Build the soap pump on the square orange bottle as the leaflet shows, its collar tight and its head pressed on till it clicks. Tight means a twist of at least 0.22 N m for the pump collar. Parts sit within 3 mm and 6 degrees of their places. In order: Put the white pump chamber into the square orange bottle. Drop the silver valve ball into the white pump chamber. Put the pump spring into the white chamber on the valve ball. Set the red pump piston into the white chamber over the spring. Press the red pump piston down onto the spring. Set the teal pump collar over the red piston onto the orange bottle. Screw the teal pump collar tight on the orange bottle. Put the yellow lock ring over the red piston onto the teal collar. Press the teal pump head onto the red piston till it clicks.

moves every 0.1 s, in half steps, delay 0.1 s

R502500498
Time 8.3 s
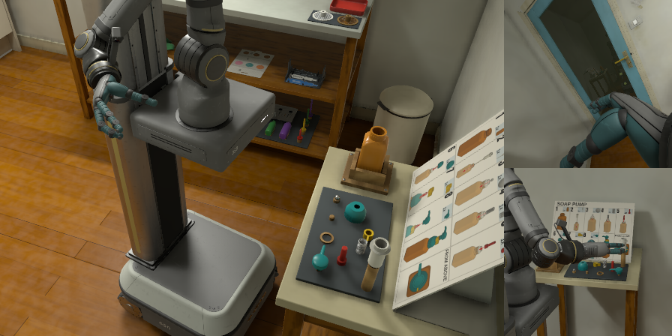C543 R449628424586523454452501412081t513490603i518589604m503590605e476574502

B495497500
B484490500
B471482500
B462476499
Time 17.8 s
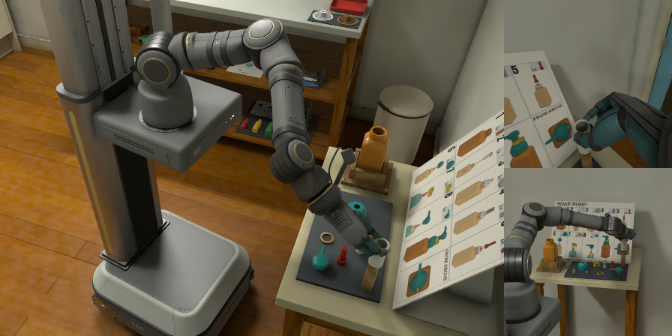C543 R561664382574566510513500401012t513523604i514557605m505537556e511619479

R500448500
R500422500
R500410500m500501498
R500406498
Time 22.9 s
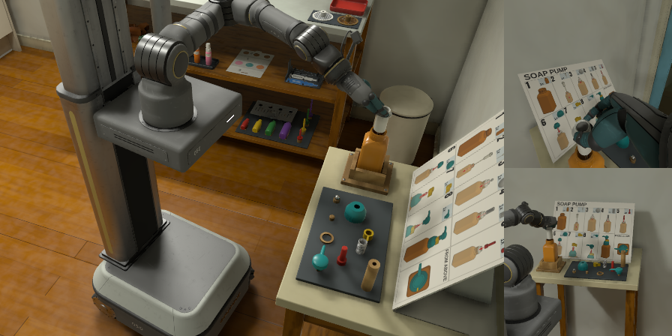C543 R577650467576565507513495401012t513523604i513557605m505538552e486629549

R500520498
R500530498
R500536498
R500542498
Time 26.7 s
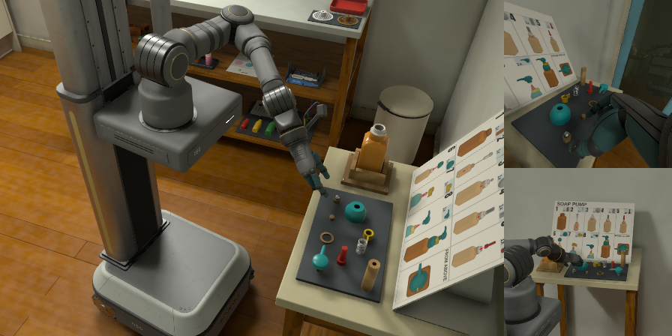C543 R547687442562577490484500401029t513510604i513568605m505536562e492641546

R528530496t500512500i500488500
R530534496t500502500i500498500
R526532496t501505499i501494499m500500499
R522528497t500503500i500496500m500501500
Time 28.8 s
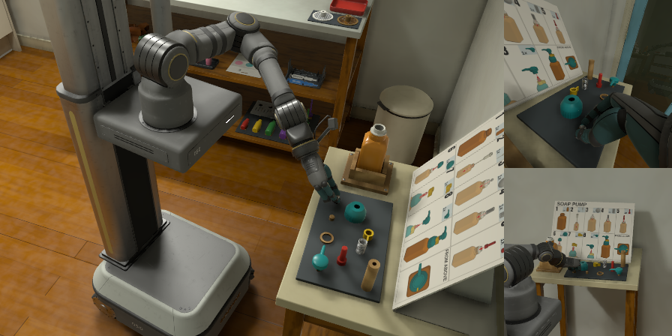C543 R554695441562578490484500401002t513529604i513551605m506537562e496644542

Rt500506499i500496499
Rm500500497
Ri501496499
Rm500500498
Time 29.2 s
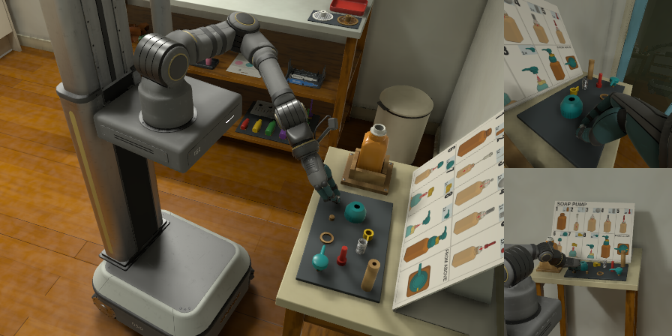C543 R554695441562578490484500401002t513530605i513551605m506537559e496644542

hold
hold
R500474500500496500500e498496500
R505446503500490500500e495486507
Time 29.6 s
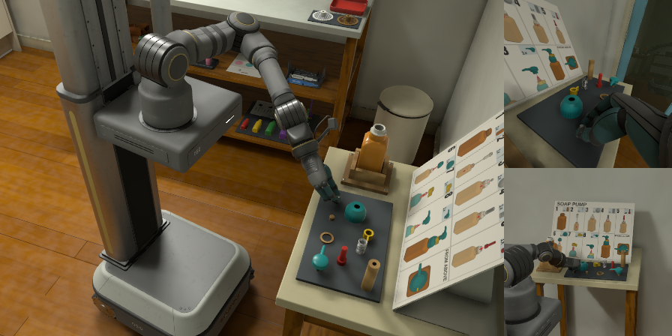C543 R554695441562578490485500401001t513530605i514551605m506537558e496644542

R514412512500480500500e495472507
R525392523500470500500e497462506
R537382535502462500500e496454503
R546382544502456500500e498454502
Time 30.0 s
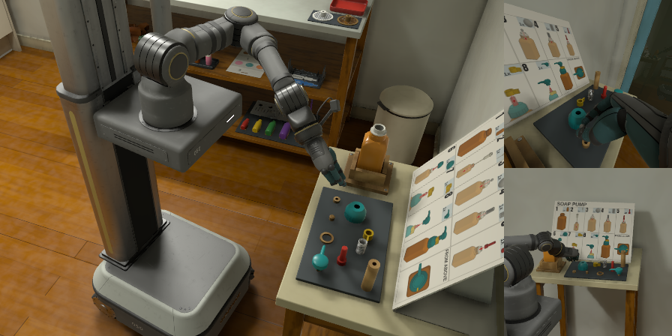C543 R558679445563578499499500400001t513530605i514551605m506537558e495639543

R554386553500454500500
R559390559500454500500
R565400564500456500500
R568414567500460500500e499462494
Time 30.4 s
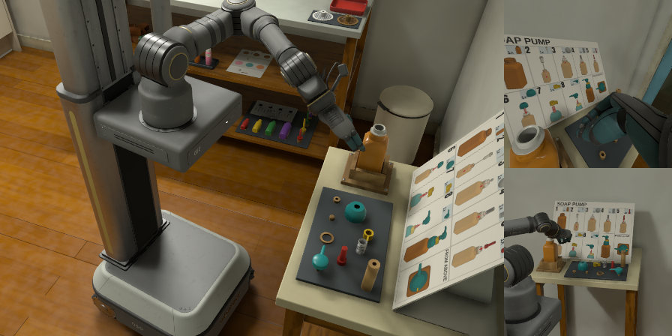C543 R567661455561578515524500403001t513530605i514551605m506537558e495630543

R563448564500470500500
R554484555502480500500
R537518537
R521536519502494498500
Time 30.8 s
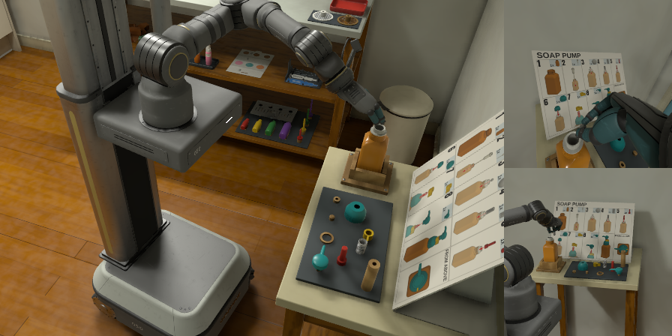C543 R576656465558578524538500407001t513530605i514551605m506537558e494628543

R507532505
hold
R500506498500500500500
R500502498
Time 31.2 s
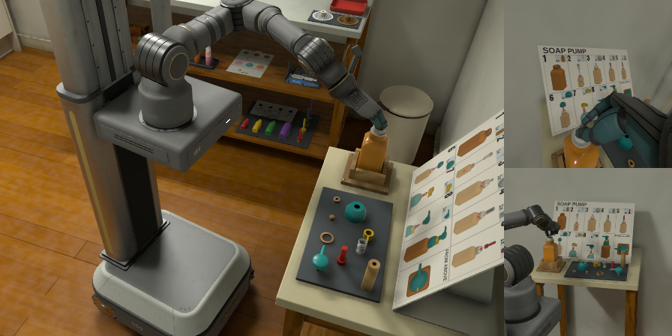C543 R577660466558578525539500408001t513530605i514551605m506537558e494629543

hold
hold
Rt501502499i500498499
R500500498t500501500i500499500
Rt500499500i500501500
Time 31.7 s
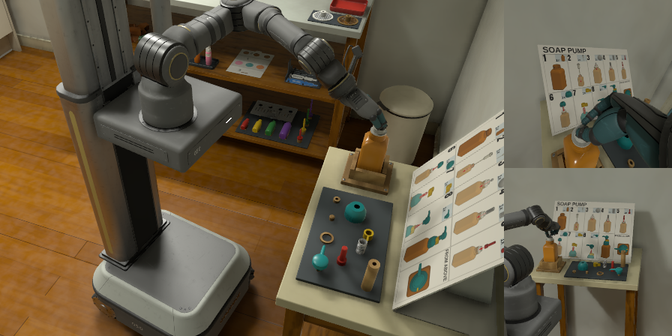C543 R577660466558578525539500408002t513530605i513551605m506537558e494629543

R497498496t500498500i500502500
R489482491t500498500i500502500
R477466483500498500500t500497500i500503500e501488496
R464456457500494500500t500490500i500508500m500500502e515478480
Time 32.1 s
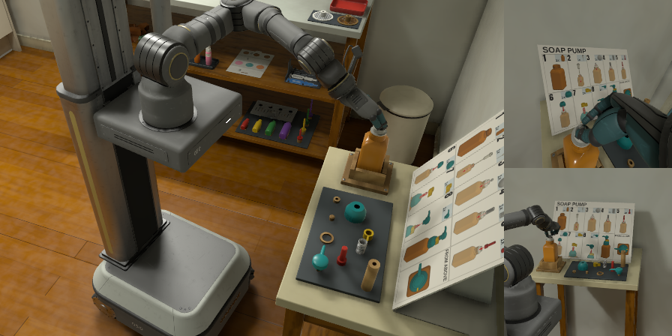C543 R576658466558578525539500408005t513528605i513553605m506537558e494628543

R453460426500490500500t500486500i500513500m500499503e532468457
R449476396500486500500t500482500i499517500e551464430
R449494380500482500500t500485500i499514500m500500503e562466409
R454512371500480500500i500507500e567476390
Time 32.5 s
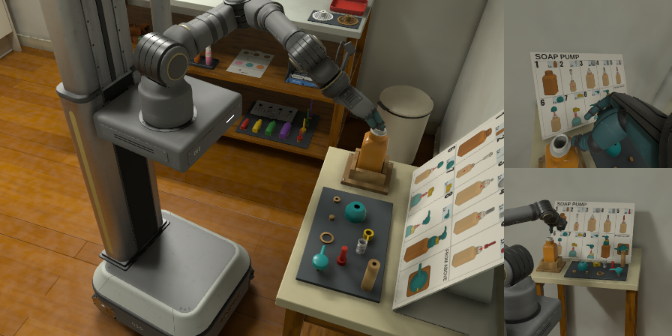C543 R569653454556578528544500410028t513512605i513569606m506536560e501623534

R458522369500478498500i500502500e565482374
R462532368500478498500e558490363
R464538370500478498500e547498356
R466544373500478498500e536512352
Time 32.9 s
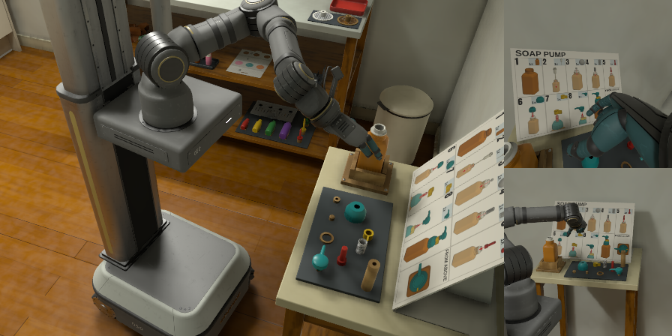C543 R562657433553578535555500416037t513505605i513573605m506537562e511621512

R469552375500480500500e523522347
R471560377502480500500e510530351
R475566380502482500500e498540353
R483576391500486498500
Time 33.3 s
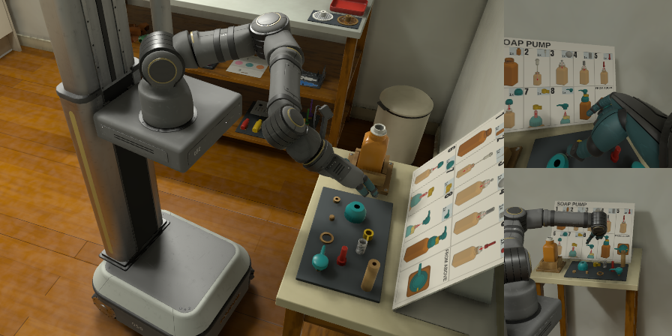C543 R558666413548577541565501424038t513505605i513573605m506537562e514625487

R489582407500490498500
R499580437
R505566465500498500500
R506542487
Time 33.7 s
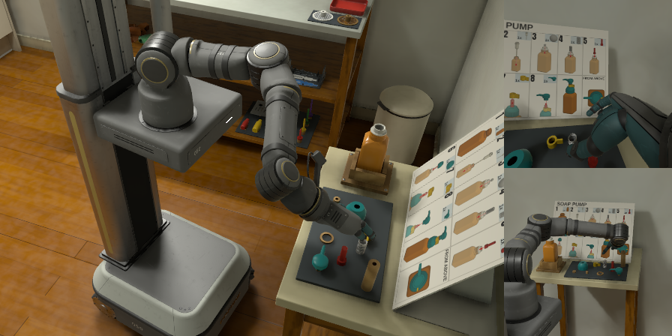C543 R556678399546577544569500428038t513505605i513573605m506537562e511632472

hold
hold
hold
hold
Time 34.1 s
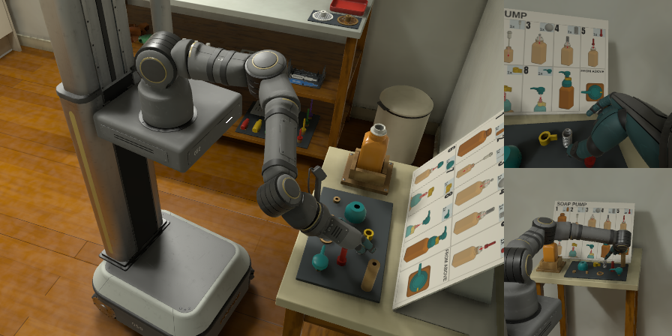C543 R557682398546577544569500428038t513505605i513573605m506537562e511634472

hold
hold
hold
R500500502
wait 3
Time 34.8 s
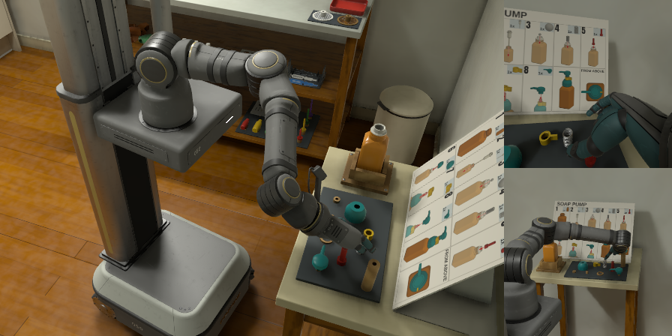C543 R557682399546577544569500428038t513505605i513573605m506537562e511634472

R507508505i500498500
R514520512t500503500i500496500
R519530518i500496500e506516515
R521532519i500496500e506518517
R518530516t500502500i500495500e506520511
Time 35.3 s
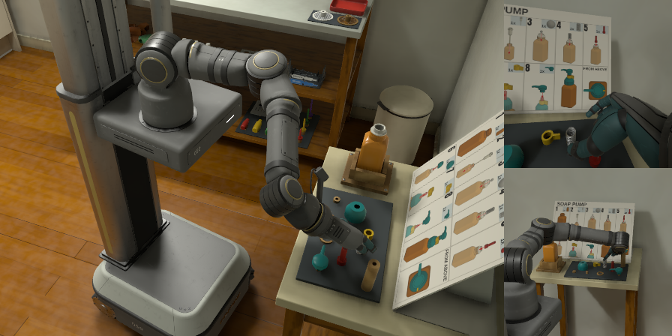C543 R559686401546577544569500428034t513507605i513569605m506537562e512635474

R516526514t500502500i500495500
R514522512t500503500i500495500
R510516511i500495500
R505510505t500504500i500495500
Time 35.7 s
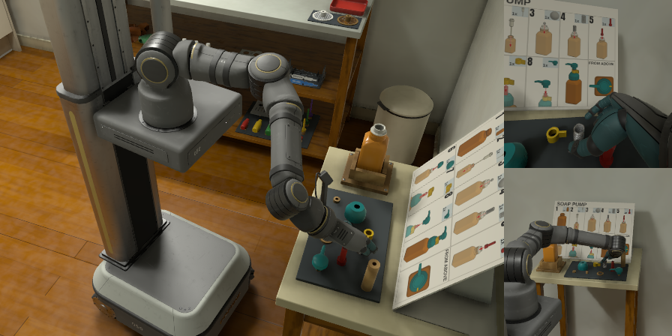C543 R562690403546577544569500428028t513510605i513563606m506537562e513637475

Ri500494500
R500502500t500504500i500494500
R500500500t500505500i500494500
Rt500506500i500494500
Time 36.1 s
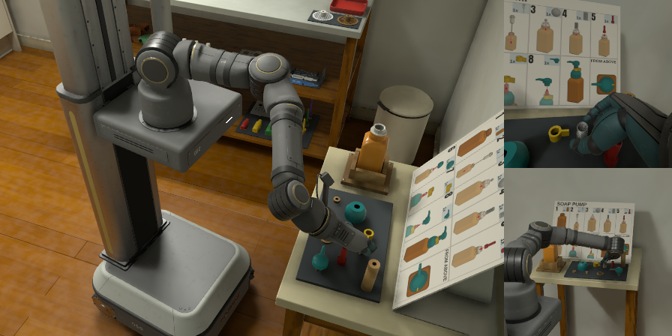C543 R562691404546577544569500428021t513514605i513557606m506537562e513638476

Rt499506500i500494500
Rt500506500i501494500
Rt500506500i501494500
Rt500507500i501494500
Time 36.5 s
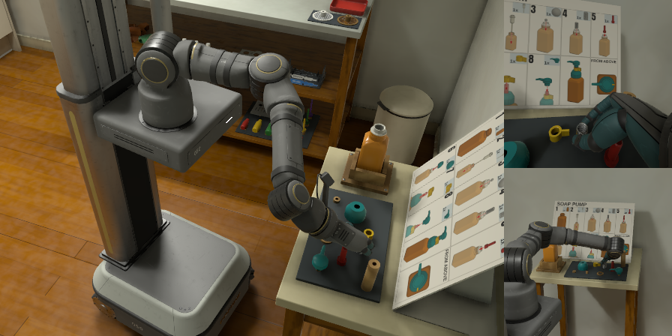C543 R562691404546577544569500428011t513520605i513550606m506537562e513638476

Rt500504499i500496499
Rt500507498i501492497m500500498
Rt500508497i501492496m500500497
Rt501511498i502490497
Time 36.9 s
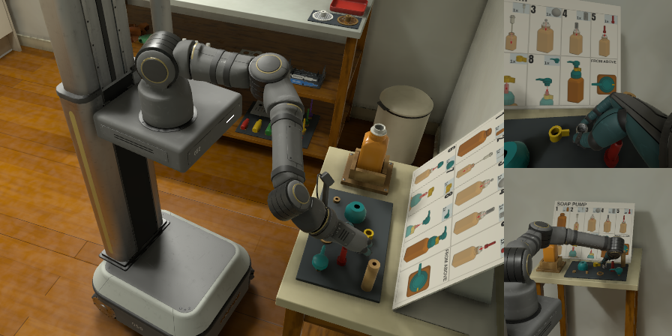C543 R562691404546577544569500428008t512522605i513548606m506537561e513638476

Rm500500497
R500486500t501510498
R500462502500502500500
R502432514500508500500m500500497
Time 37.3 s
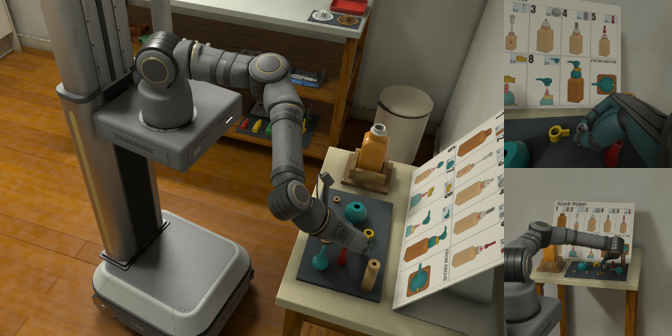C543 R562690404546577544569500428008t512523605i514548606m506537558e513637476

R507408535500516500500e511450567
R512398561500524500500e512444601
R517398582500528500500e506446628
R521404594500532500500t502509498m500501499e495448640
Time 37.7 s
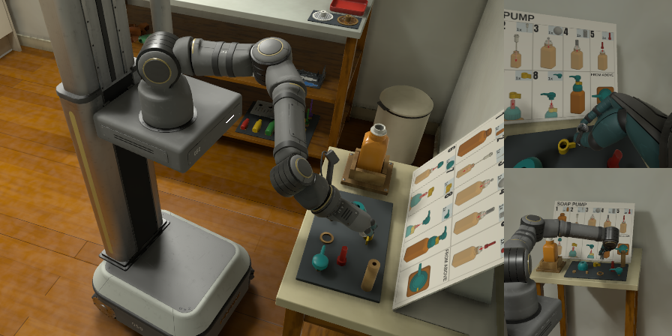C543 R564676410550577539562500422007t512523605i514548606m506537555e515628490

R522412602500534500500e480454650
R523418608500536498500e467462652
R524422612500538498500e454474648
R526428616500538500500e443484641
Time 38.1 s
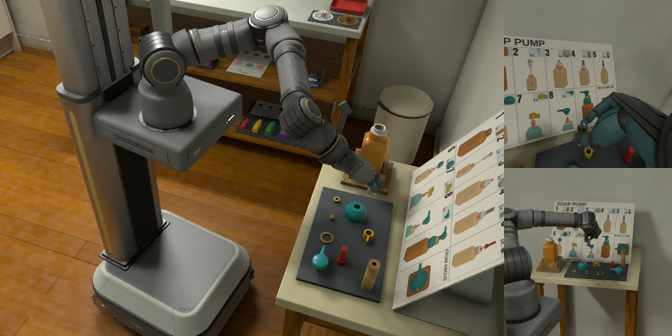C543 R568662426557577529546500411008t513523605i514548606m506538554e510621514

R527434619500536500500e434494632
R529440623500534500500e430506619
R529448625500532500500e430518605
R529464621500528500500e435530588
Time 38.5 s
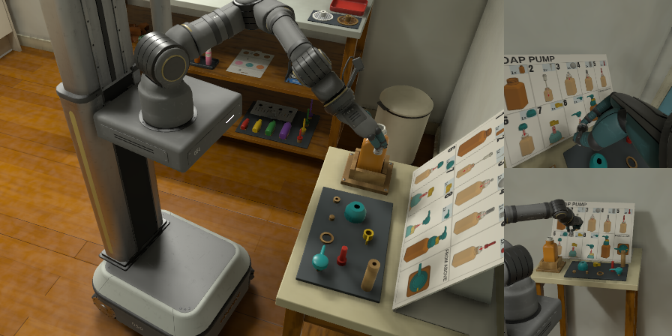C543 R572651446561577516526500404008t513523605i514548606m506538554e499622535

R528482613500520498500e443534570
R523506590500512498500e458538550
R514526559
R508530527
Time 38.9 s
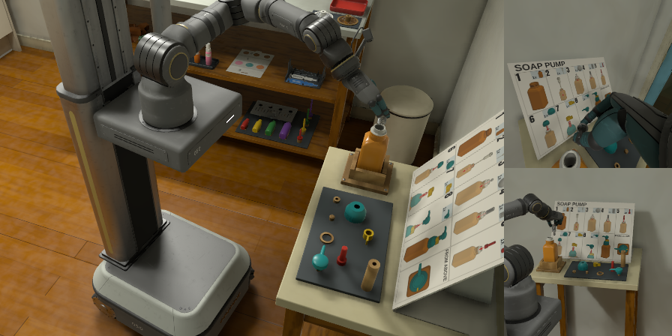C543 R577648463563577509515499401008t513523605i514548606m506538554e491627545

R503522510
hold
hold
hold
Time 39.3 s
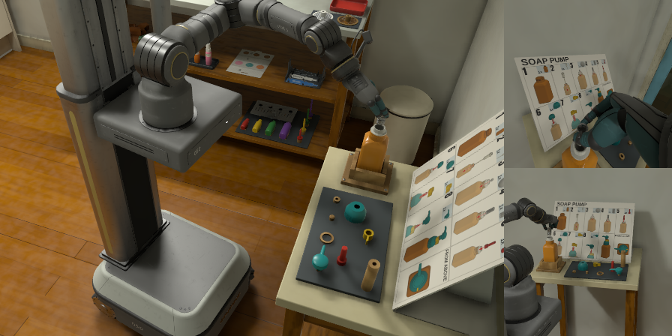C543 R577652466563577509515499401008t513523605i514548606m506538554e491629546

hold
hold
R499500496
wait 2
R499504494502500502500
R501508494
R501514494
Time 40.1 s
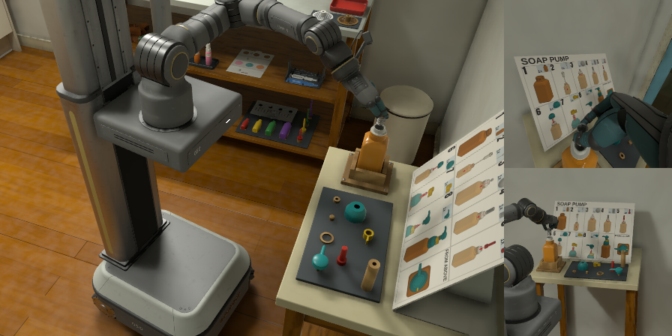C543 R577653465563577510515500401008t513523605i514548606m506538554e491628545

R499520496500500502500
R500526498
R500528498
R500528498
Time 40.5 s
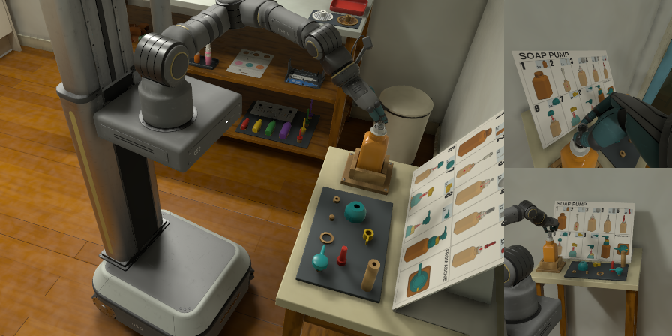C543 R578656465562578510515500401008t513523605i514548606m506538554e491630545

R500524498
hold
R500508498
hold
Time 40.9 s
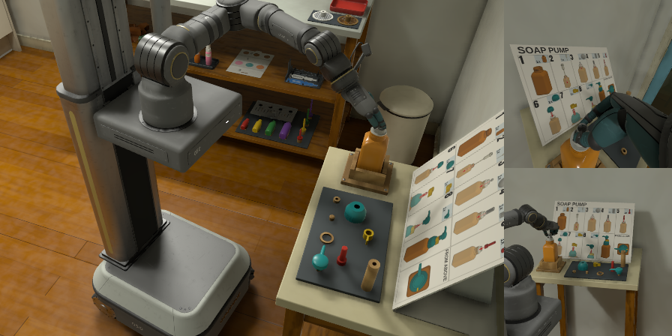C543 R578660465562578510515500401008t513523605i514548606m506538554e491630546

hold
hold
Rt501507499i500492498
Rt500502499i500497499
Rt500499500i501500500
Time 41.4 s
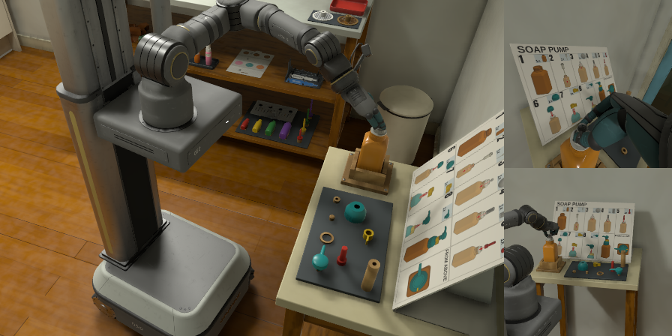C543 R578660465562578510515500401009t513522605i513548606m506538554e491630546

R497498496t500499500i501501500
R487482494500502500500t500499500i500502500
R474464487500504498500t500498500i499503500e493494505
R453456466500510498500t500495499i499507499m500500501
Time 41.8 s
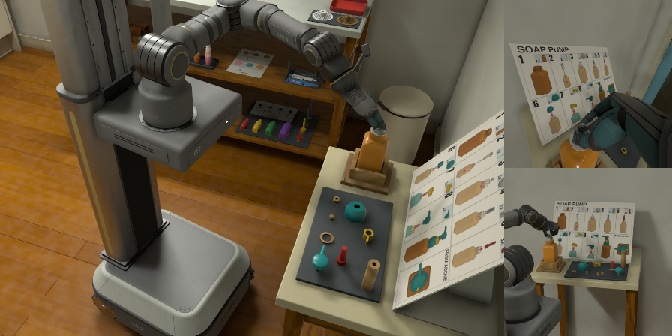C543 R577659465562578509515500401012t513520605i514550607m506538554e491630546

R435458442502514498500t500491500i499513499m500500502
R424476416501520496500t500488500i500516499m500498504
R419494398501524496500t500490500i500514500m500499505e520488481
R422512390499528494500t500495500i500508500m499500505e529498474
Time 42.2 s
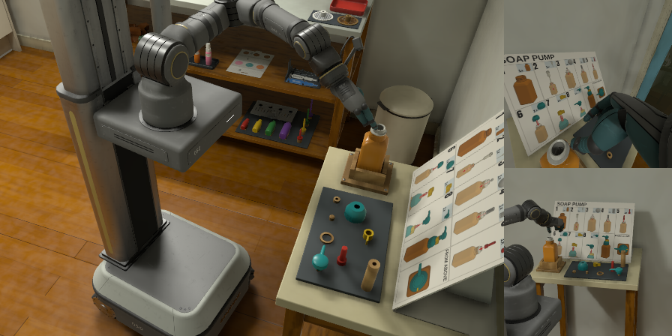C543 R567653455564577504507500400028t513510605i513565606m506536558e491627545

R426522385499530494500t500500499e538506466
R429532385499530494500t500502500m500500502e543508460
R433538384499530494500e548510451
R438544385499530494500m500500501e551516443
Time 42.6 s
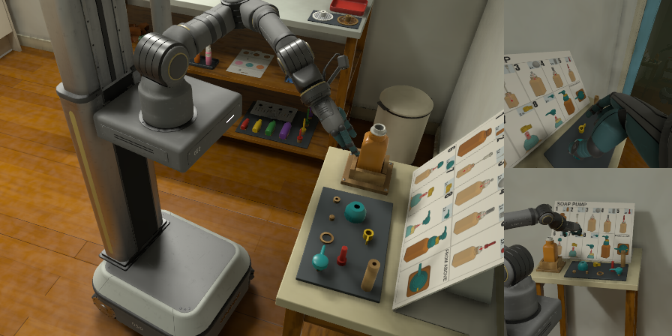C543 R555656437567574494490500400033t513509605i513570606m505537562e498628538

R442550385499530496500e552522438
R448558386499528496500e553530430
R454564387497526496500e550534424
R465572392497522496500e546544423
